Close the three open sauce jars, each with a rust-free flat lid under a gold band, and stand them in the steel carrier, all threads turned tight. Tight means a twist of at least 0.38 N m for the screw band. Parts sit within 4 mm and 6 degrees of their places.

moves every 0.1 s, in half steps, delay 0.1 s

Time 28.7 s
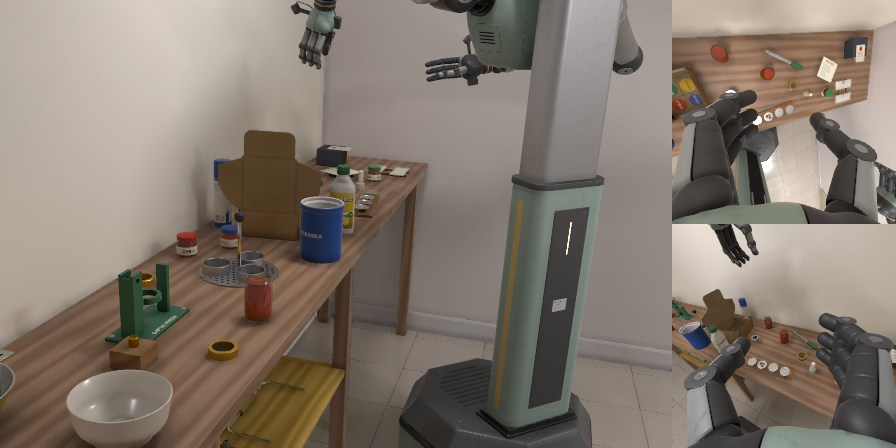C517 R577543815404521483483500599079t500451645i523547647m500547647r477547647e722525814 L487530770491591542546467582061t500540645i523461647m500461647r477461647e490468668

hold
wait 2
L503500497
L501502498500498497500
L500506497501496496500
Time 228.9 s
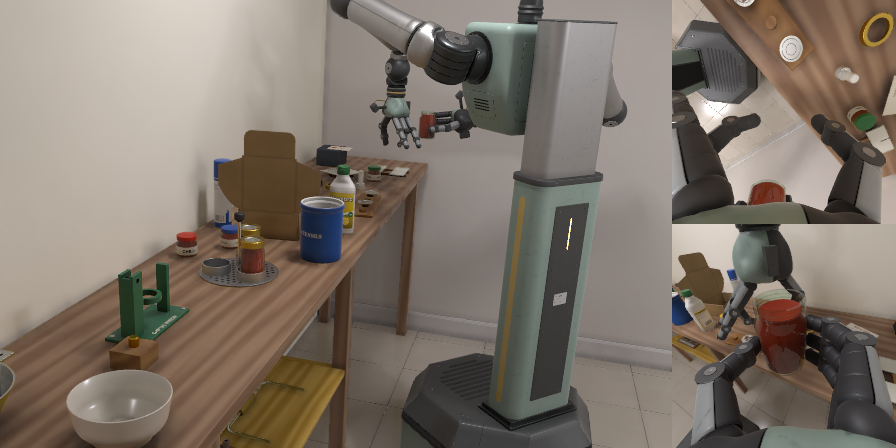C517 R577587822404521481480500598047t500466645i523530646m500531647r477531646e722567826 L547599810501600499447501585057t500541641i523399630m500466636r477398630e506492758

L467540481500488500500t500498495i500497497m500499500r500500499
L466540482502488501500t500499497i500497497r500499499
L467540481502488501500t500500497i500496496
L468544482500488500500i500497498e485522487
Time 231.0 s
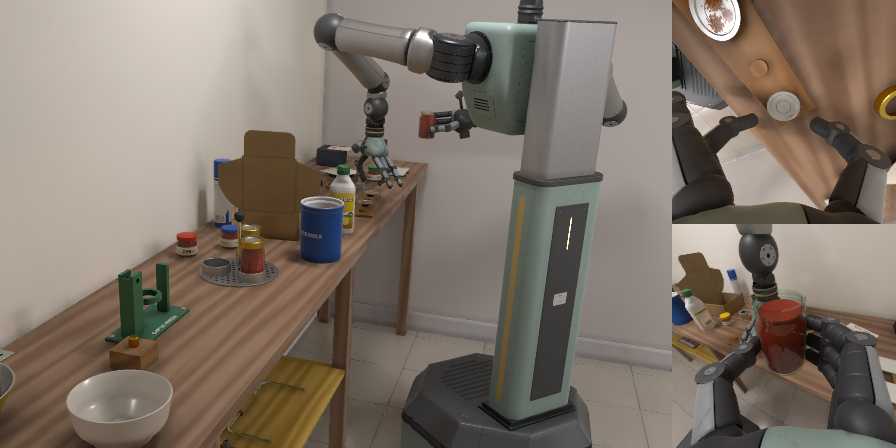C517 R577587822404521481480500598047t500466645i523530646m500531647r477531646e722567826 L532628803500600499433501574056t500538635i523398629m500464636r477398629e497513754

L503520497e496534499
L503528497e496538499
L501528498e502526507
L500526497
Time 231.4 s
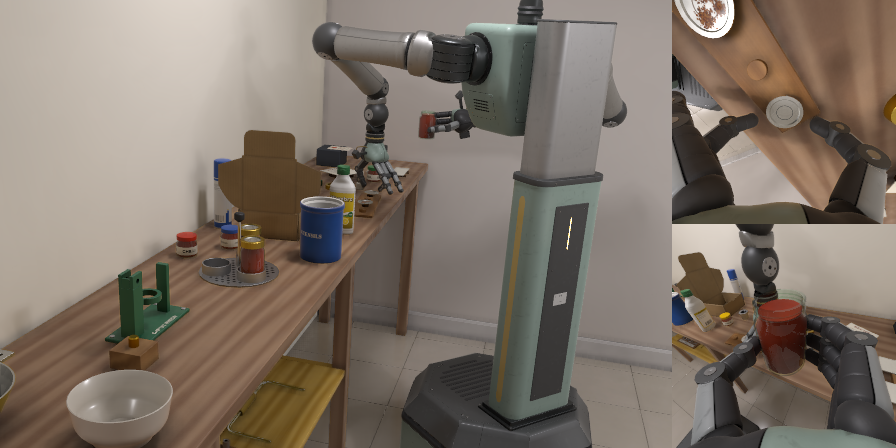C517 R577587822404521481480500598047t500466645i523530646m500531647r477531646e722568826 L533633803500600499433501574056t500538635i523398629m500464636r477398629e496519754

L501518498
L503510497
L500502497
L500500497
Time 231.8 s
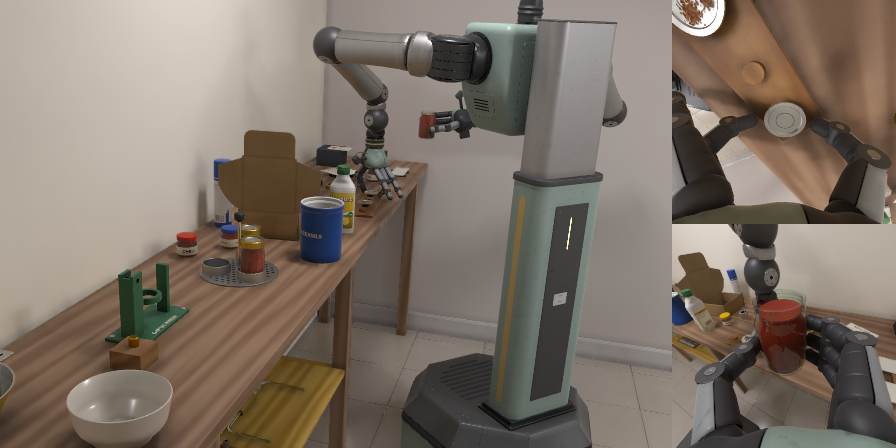C517 R577587822404521481480500598047t500466645i523530646m500531647r477531646e722568826 L533637803500600499433501574056t500538635i523398629m500464636r477398629e497522755

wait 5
L500498497
Lt500498497m500502497
Lt500494495m500505495
Lt500491495m500508496
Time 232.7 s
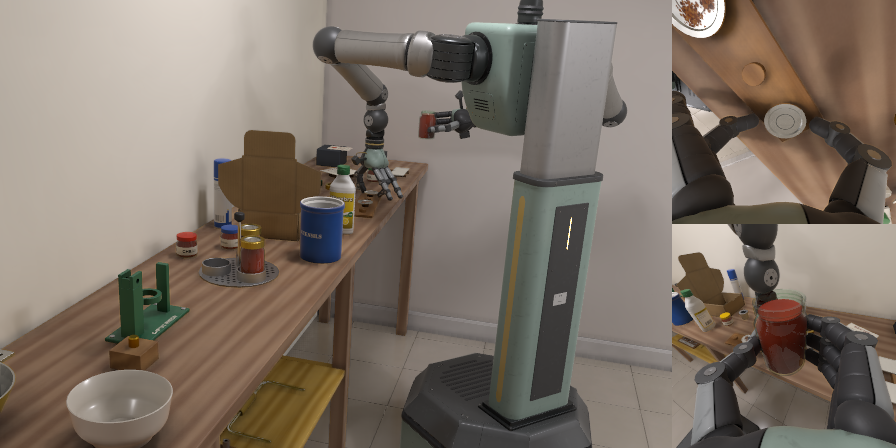C517 R577587822404521481480500598047t500466645i523530646m500531647r477531646e722568826 L532637802500600499433501574051t500536632i523398629m500467633r477398629e497522755

Lt500490497
Lt500501502i500502502m500501500r500502502
Lt500505502i500499500m500502499r500499500
Lt500505503i500501501m500504498r500501501
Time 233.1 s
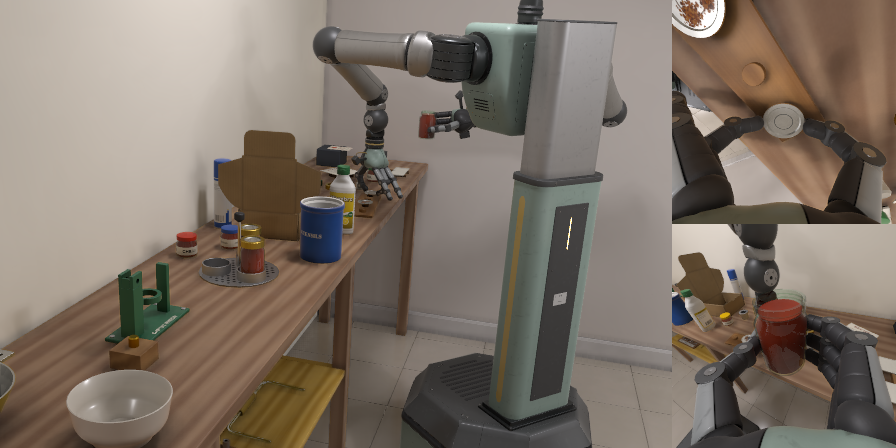C517 R577587822404521481480500598047t500466645i523530646m500531647r477531646e722568826 L532637802500600499433501574042t500531630i523398630m500471631r477398630e497522755

Lt500502501i500502502r500503503
Lt500500499i500503503m500504499
Lt500497497i500498498m500502501r500497498
Lt500495497
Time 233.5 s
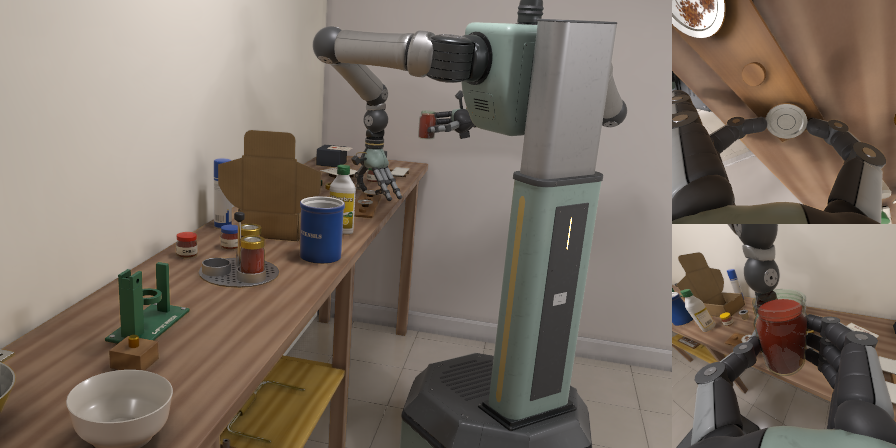C517 R577587822404521481480500598047t500466645i523530646m500531647r477531646e722568826 L532637802500600499433501574041t500534631i523400632m500475630r477401632e497522755

Lt500500499m500501500
Li500502502m500503498r500500499
Lt500499500i500505504m500506498r500502501
L498498499t500497499r500502502
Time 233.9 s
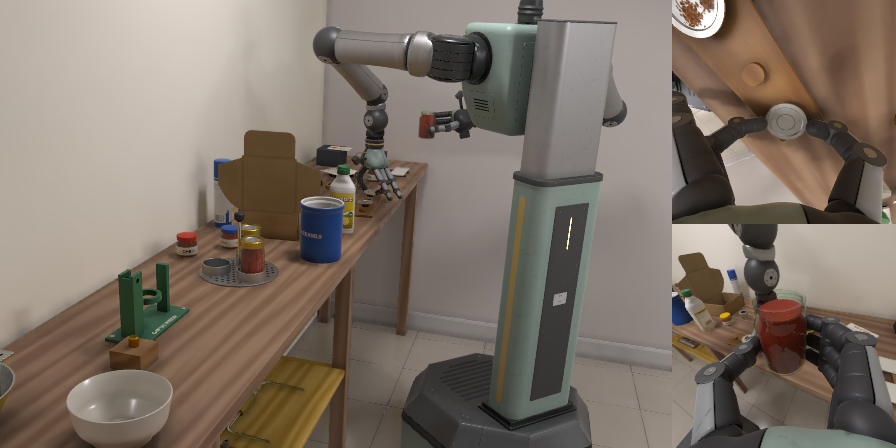C517 R577587822404521481480500598047t500466645i523530646m500531647r477531646e722568826 L532637802500600499433501574040t500533630i523399630m500475630r477400632e497522755

Lm500504499
L500496497i500504503r500499499
hold
L501496498
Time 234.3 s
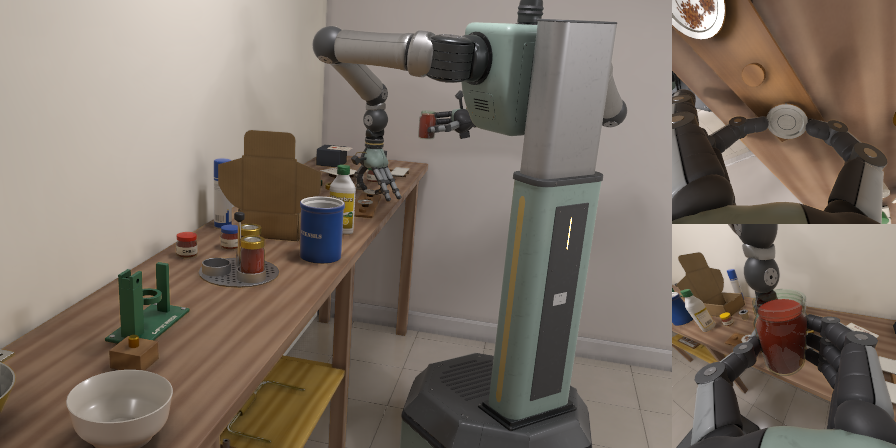C517 R577587822404521481480500598047t500466645i523530646m500531647r477531646e722568826 L532636802500600499433501574039t500533629i523404635m500476631r477403634e497521754

L501496498
L501494498
L501492498
L501490498
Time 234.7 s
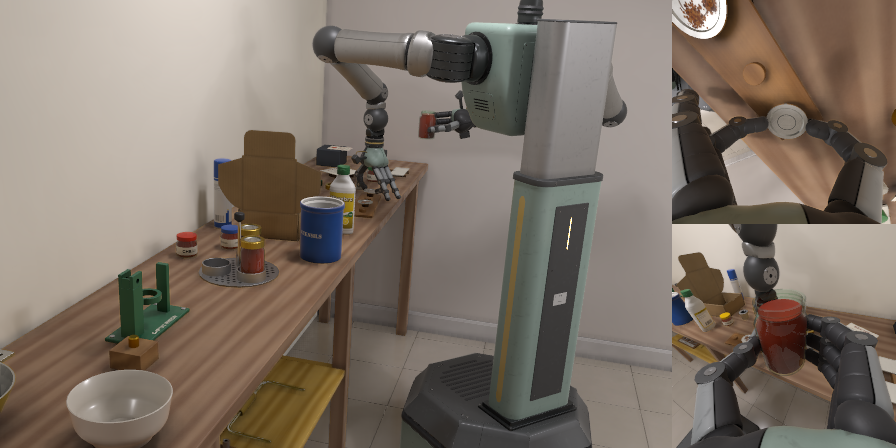C517 R577587822404521481480500598047t500466645i523530646m500531647r477531646e722568826 L532636803500600499433501574039t500533629i523406636m500476631r477406636e496521754

L500490497
L500490497
hold
L500496500
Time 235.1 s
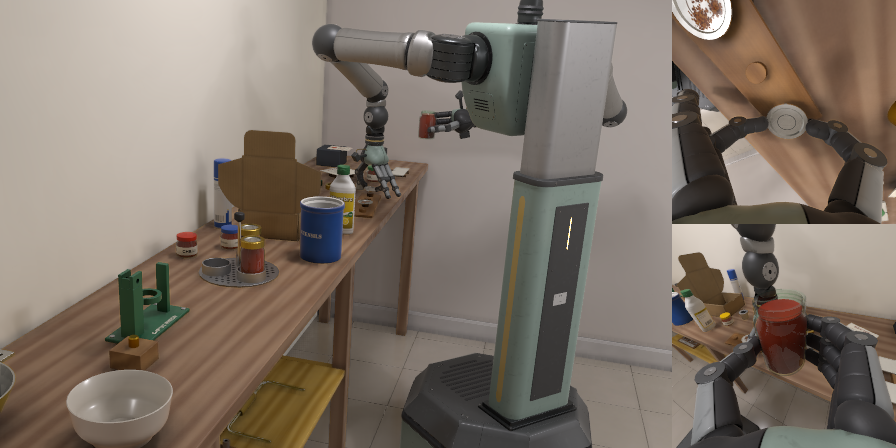C517 R577587822404521481480500598047t500466645i523530646m500531647r477531646e722568826 L532634802500600499433501574039t500533629i523406636m500476631r477406636e496520754

hold
hold
hold
L500484497
L501466498
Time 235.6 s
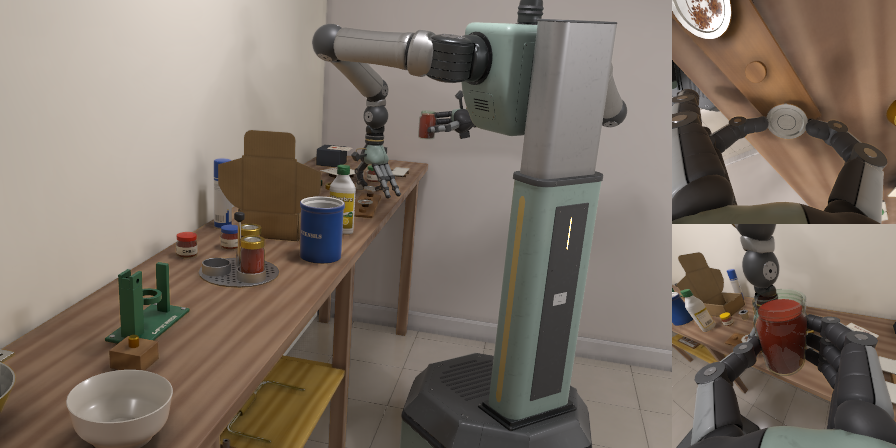C517 R577587822404521481480500598047t500466645i523530646m500531647r477531646e722568826 L532633803500600499433501574039t500533629i523406636m500476631r477406636e496520754

L506442499500502500500
L512420502500504500500
L522404508500508500500e508440499
L535398513500514500500e516438508
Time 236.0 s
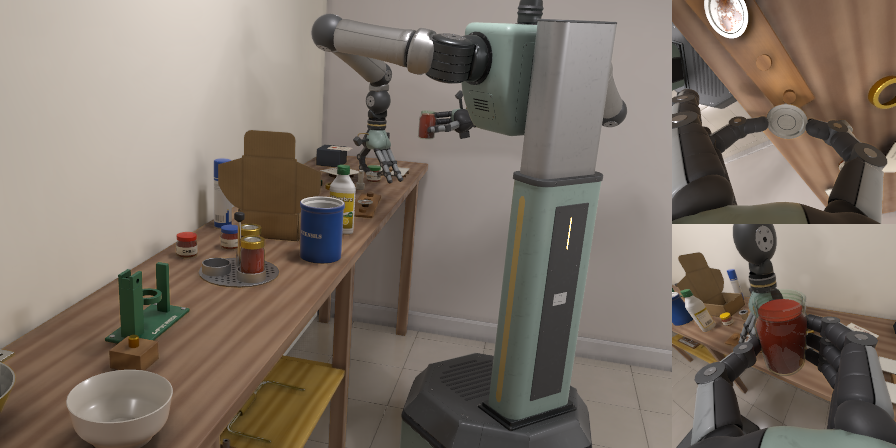C517 R577587822404521481480500598047t500466645i523530646m500531647r477531646e722567826 L535616804500600500436500577039t500533629i523406636m500476631r477406636e496509752

L543400517500518500500e524440515
L549400519500522500500e530442520
L552400522500522500500e533440519
L553400520500522500500e543428517
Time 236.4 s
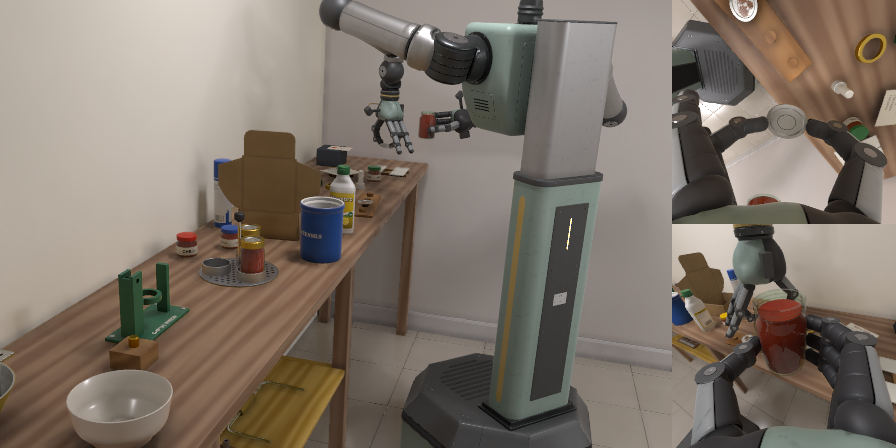C517 R577587822404521481480500598047t500466645i523530646m500531647r477531646e722568826 L545594808500600500448500586039t500533629i523406636m500476631r477406636e502496755

L552400519500522500500e551420513
L550400521500522500500e551428511
L552402522498522499500e556424507
L552402522498522499500e563424502
